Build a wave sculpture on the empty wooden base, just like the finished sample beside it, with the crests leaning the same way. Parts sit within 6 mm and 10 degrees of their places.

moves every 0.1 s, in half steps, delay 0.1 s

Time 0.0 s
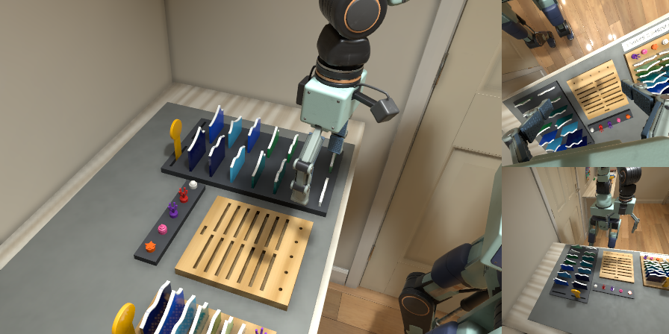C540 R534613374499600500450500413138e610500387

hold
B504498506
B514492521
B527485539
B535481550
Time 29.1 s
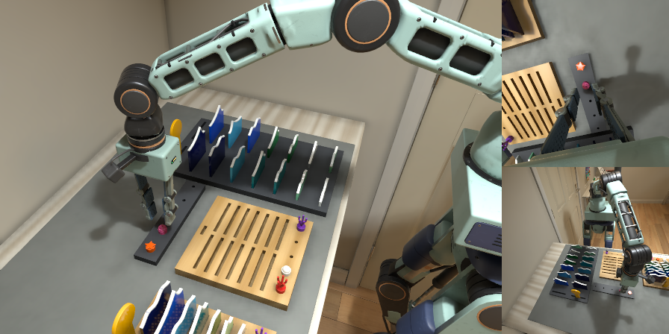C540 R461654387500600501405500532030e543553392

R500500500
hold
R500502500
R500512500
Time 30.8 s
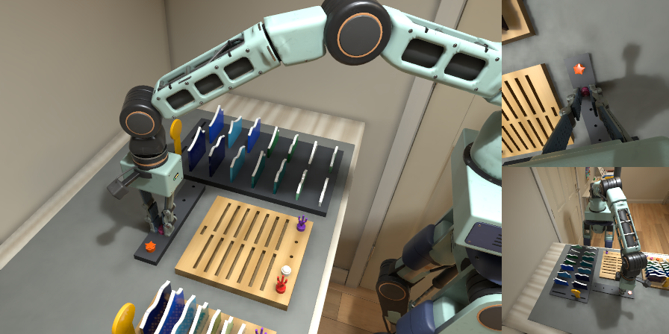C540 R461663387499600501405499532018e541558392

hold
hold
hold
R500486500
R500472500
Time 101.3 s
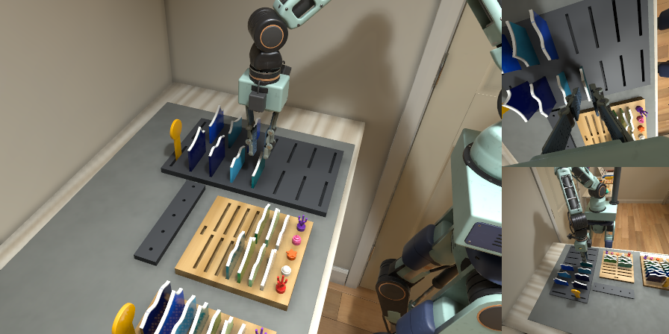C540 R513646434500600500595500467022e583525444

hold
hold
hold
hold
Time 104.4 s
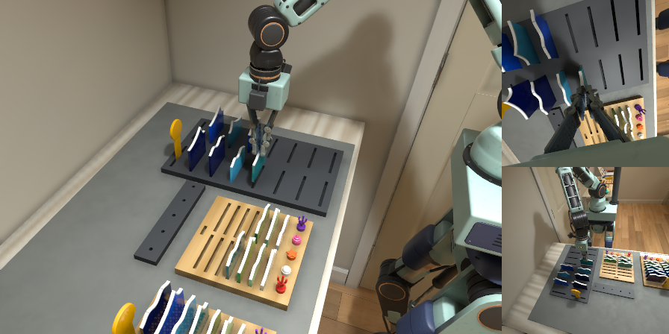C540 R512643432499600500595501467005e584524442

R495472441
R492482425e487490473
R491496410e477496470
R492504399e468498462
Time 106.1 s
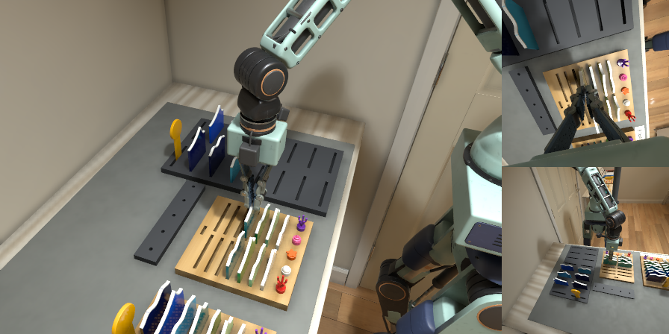C540 R508648393499600500595501467005e570524426

R500518500
R500520500
R500512500
hold
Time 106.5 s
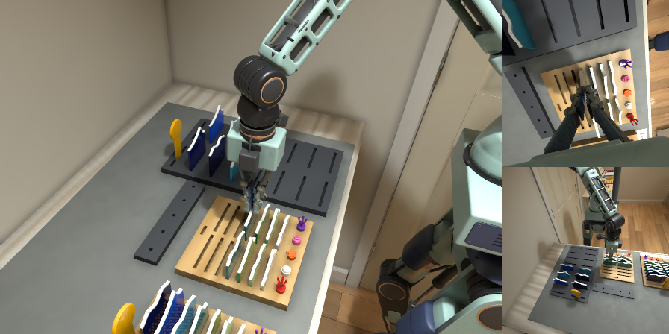C540 R508652393499600500595501468005e568526426

hold
R500500500500500500510
R500500500500500500503
R500500500500500500504
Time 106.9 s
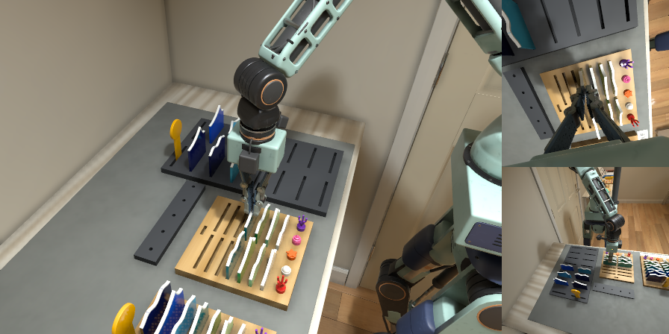C540 R508652393499600500595501467008e568526426

hold
hold
hold
R500494500
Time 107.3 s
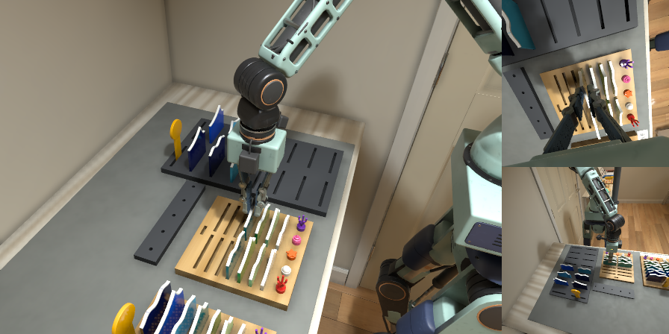C540 R508652393499600500595501468012e568526426

R500482500
R501468502
R499456504
R497458518
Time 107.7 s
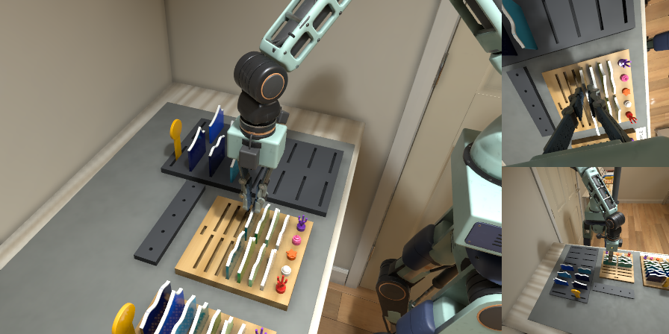C540 R508648393499600500595501467012e570524425

R492470540
R489484567500500500510
R485494587
R486498597e516516549
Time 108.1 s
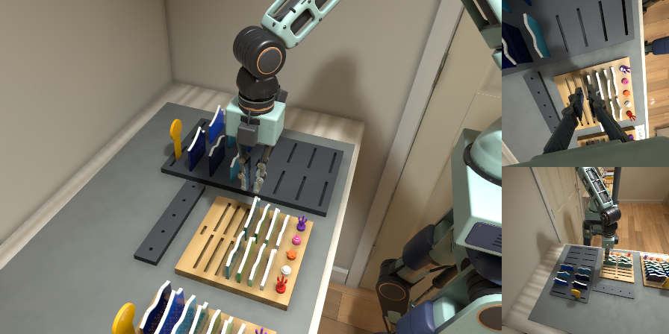C540 R507641401499600500595501468012e575521429

R484500604
R483502602
R483502602
R483500602
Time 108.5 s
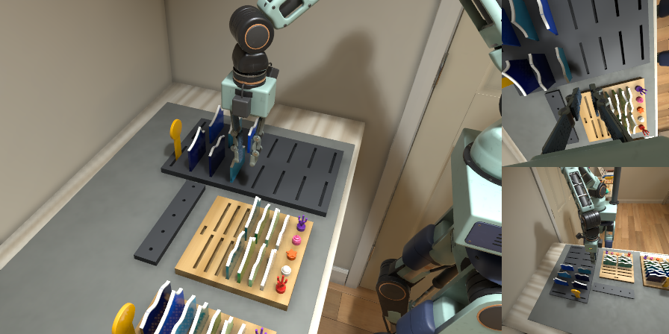C540 R504641423499600500595501468022e578525439

R483500602
R485500602
R484502604
R483502601
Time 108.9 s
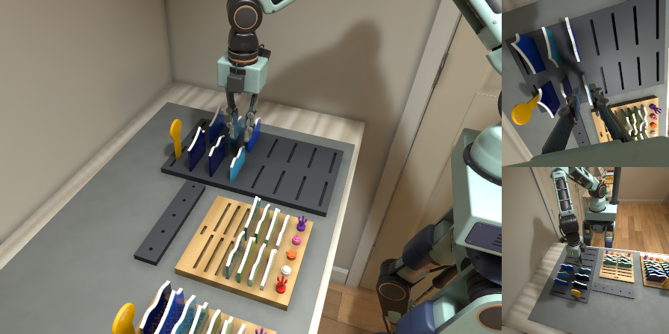C540 R501641446499600500595500468022e579531447

R483500596
R488502584e499538528
R490508566
R493514542
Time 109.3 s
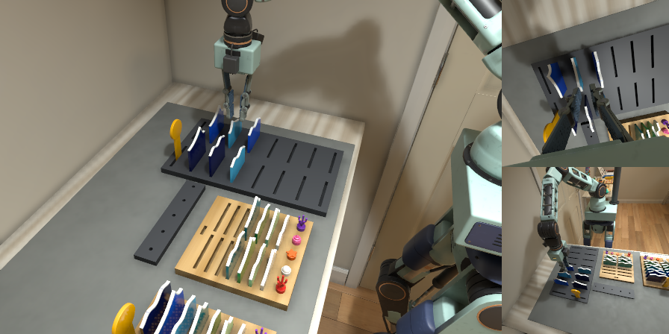C540 R498641467500600500595500467022e579539454

R496516518
R497514505
hold
hold
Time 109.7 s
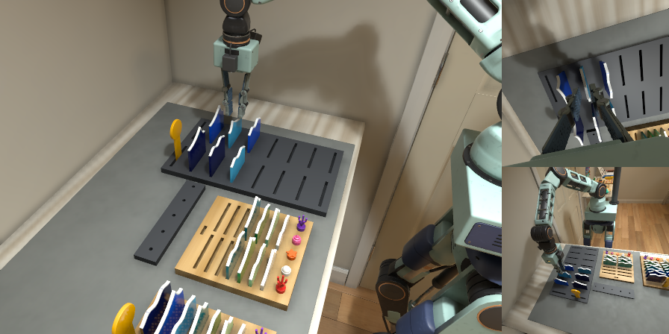C540 R497644473499600500595501467022e578543456

hold
R500516500
R500530500
R500532500
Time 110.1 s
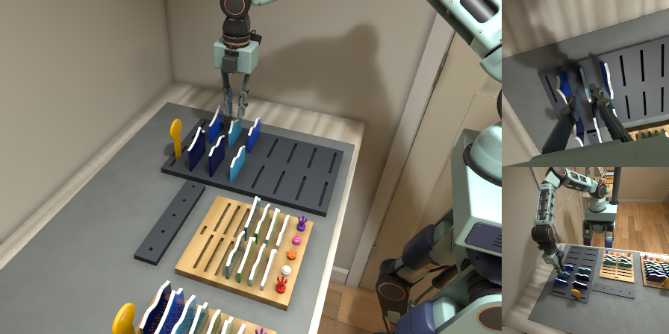C540 R497645473499600500595501467022e578544456

R500522500
R502514499
hold
hold
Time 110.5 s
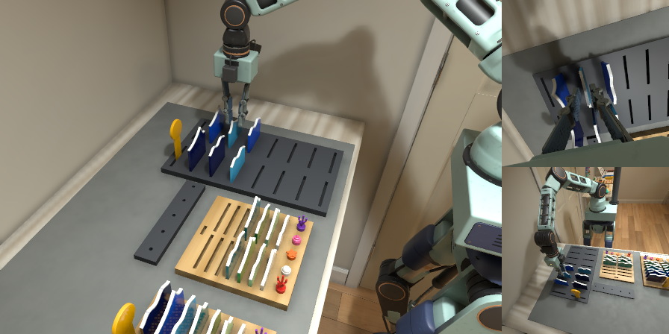C540 R497651473499600500595501467022e577546456

R500500500500500500478
hold
hold
hold
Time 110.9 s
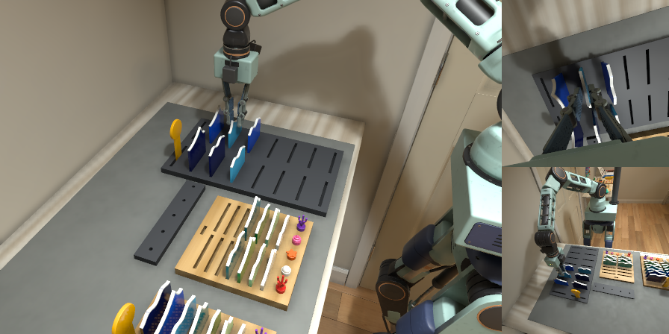C540 R497651473499600500595501467011e577546456

hold
hold
hold
hold
R500484500
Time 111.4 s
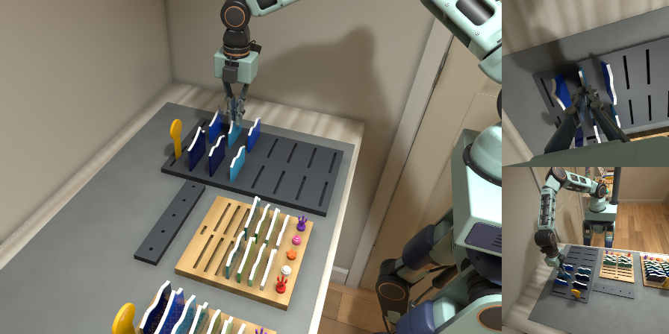C540 R497651473499600500595501467005e577546456

R500466500
R500440500
R500420500
R499420498
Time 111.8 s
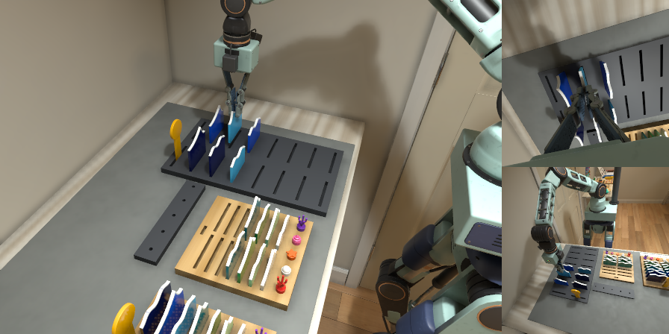C540 R497641473499600500595501467005e578543455

R500430494500502500500
R499444479500512500500
R500456462499526498500e506470479
R501470439499548498500e501466472
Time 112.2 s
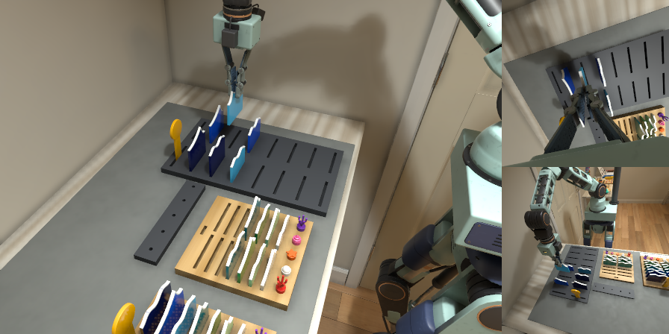C540 R497627469499600500592501461005e581535451

R502480423499570498500e499460460
R504494410499584498500e494458449
R503502400499594498500e489460442
R501506396499598498500e488464439
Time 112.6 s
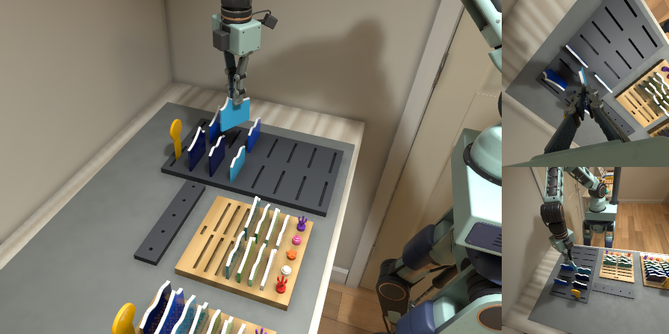C540 R497624452500600500559500419005e580527443

R501508396500598500500e488468439
R501508396500598500500
R501508394500598500500
R498508393499598498500
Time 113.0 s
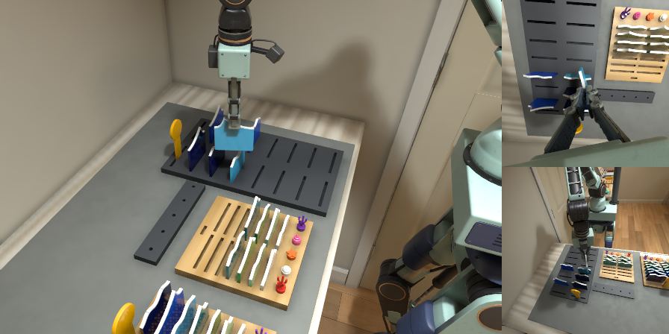C540 R497626429500600500489500401005e577519429

R500508397499598498500
R497508396500600500500
R498508398501596502500
R496508398501596502500e487496441
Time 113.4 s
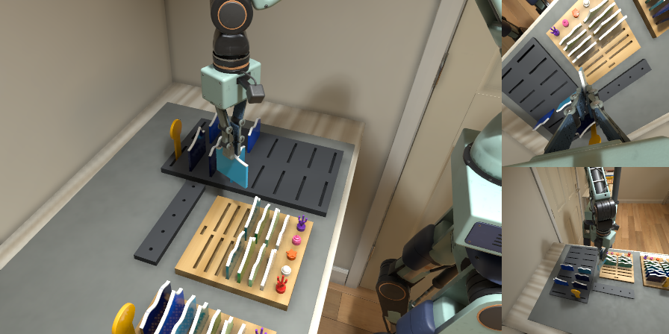C540 R497628406500600500426500433005e573516414

R496510400500598500500
R496516400500598500500
R496520406501590502500
R496528419501574502500
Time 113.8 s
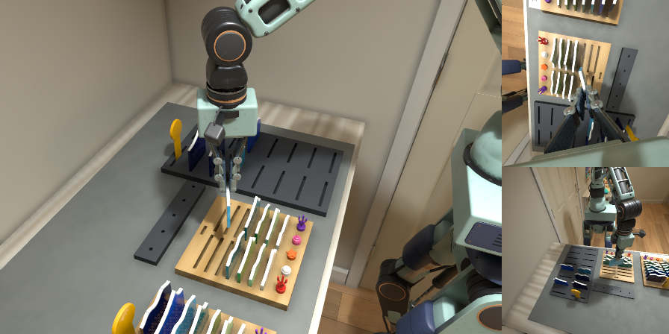C540 R496631384500600500400500499005e570516400

R497538434500554500500
R498546456498530501500
R500550475
R503540489
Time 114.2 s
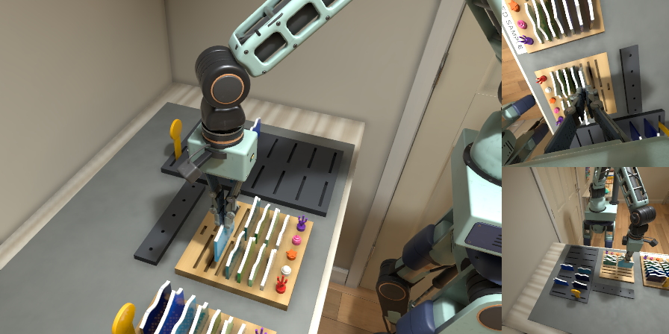C540 R495639371500600500405499532005e565519390

R501528496
R500512500
R500504500
hold
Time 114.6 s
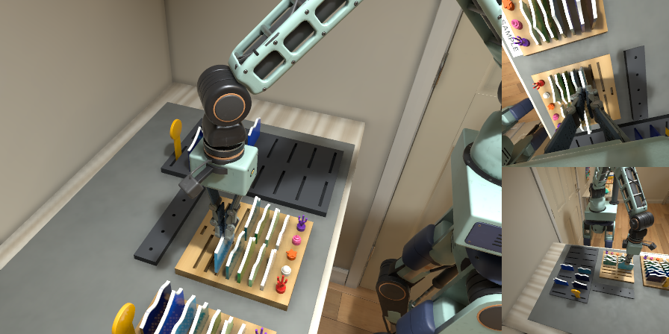C540 R495645370499600500405499532005e563522389

R500500500
hold
R501504502
R501506502
R500510500
R500514500
R500518500
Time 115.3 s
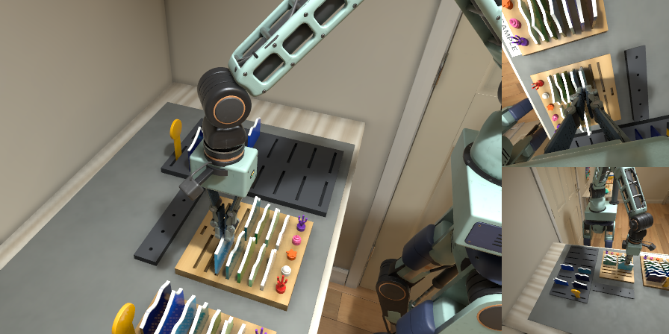C540 R495646370499600500405499532005e562523389

R500518500
R500512500
hold
hold
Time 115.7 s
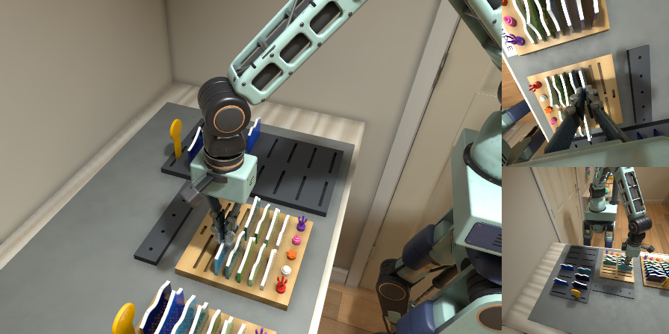C540 R495649370499600500405499532005e561524388

R500500500502500499510
R500500500502500499503
R500500500500500500506
hold
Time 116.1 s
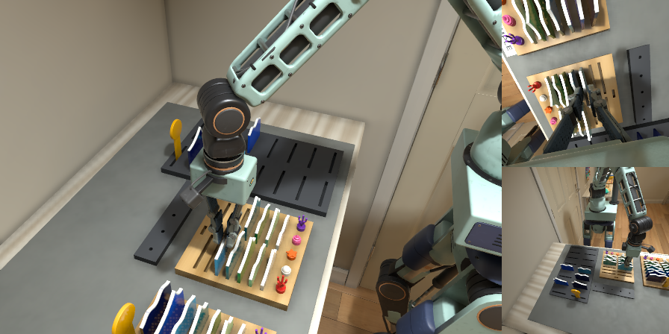C540 R495650370499600501405499532012e561524388

R500498500
R500488500
R500474500
R500458506e517482513
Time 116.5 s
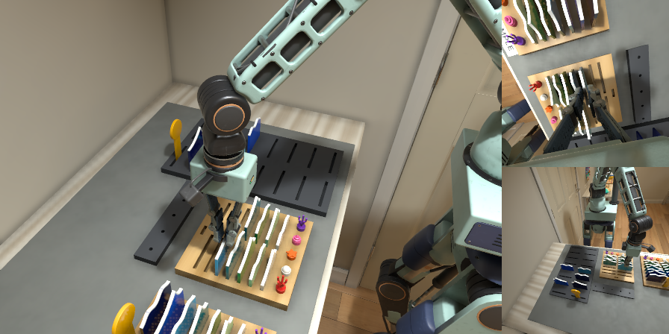C540 R495648370499600500405499532012e561524388

R500448513
R502450531
R502460546500500500510
R502474565
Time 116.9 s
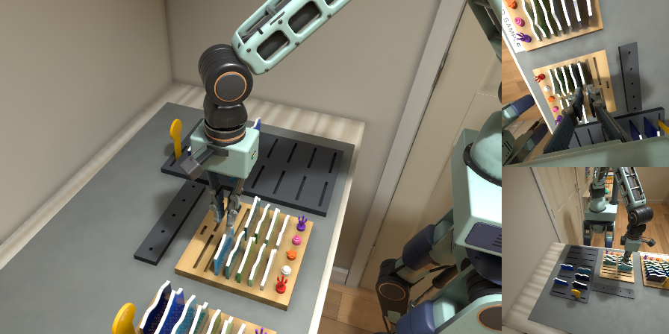C540 R495637375499600500405499532012e566519391

R502484582
R501492592
R501498599
R503502604
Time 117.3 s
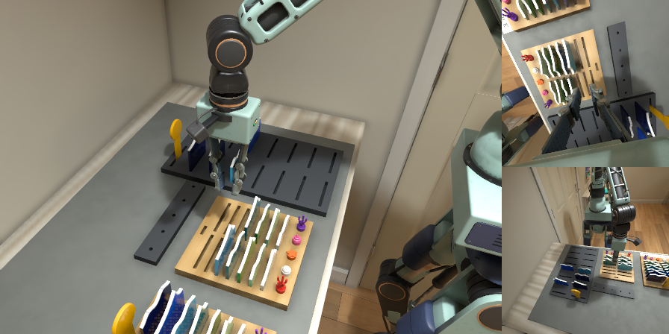C540 R496634393499600500405499532022e569516398

R505504604
R502508602
R502512596e499512549
R502518588
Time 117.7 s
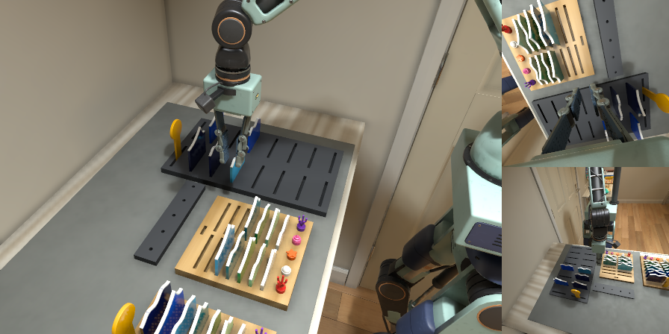C540 R497636416499600500405499532022e570517407

R504526575
R502538552
R499544536
R500538519
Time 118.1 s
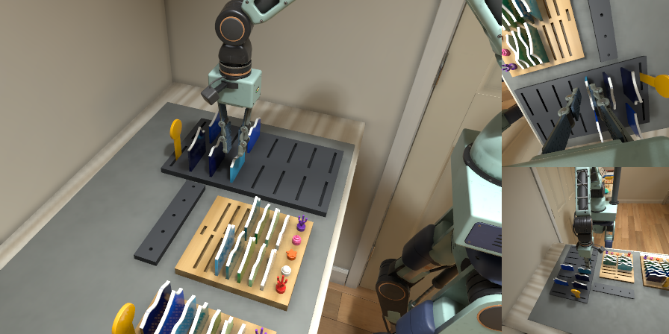C540 R498642430499600500405499532022e569521416

R500526506
R500512500
hold
hold
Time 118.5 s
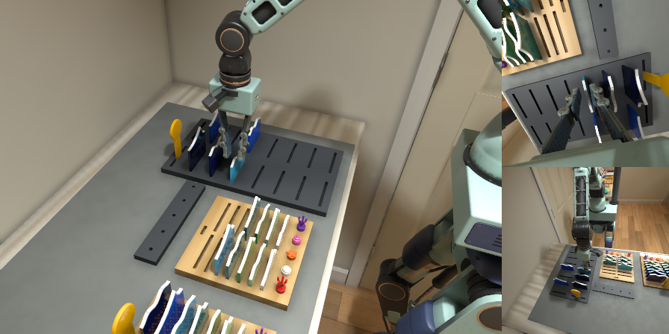C540 R497647432499600501405499532022e566524418

hold
hold
R499512498
R499522498
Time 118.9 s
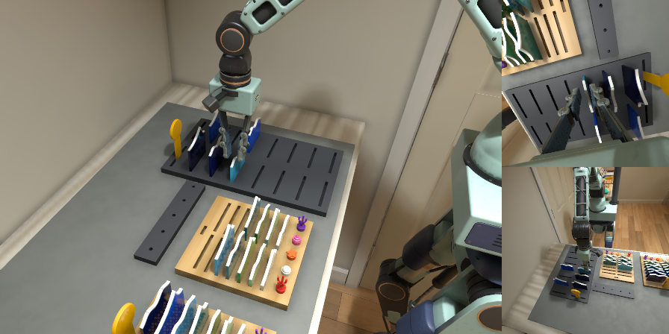C540 R497647432499600501405499532022e566524418

R500524500
R501518502
hold
R500502500
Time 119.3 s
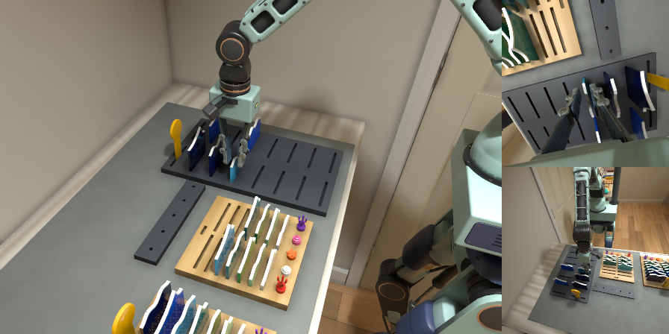C540 R497652432499600501405499532022e564526418

R500500500500500500478
hold
hold
hold
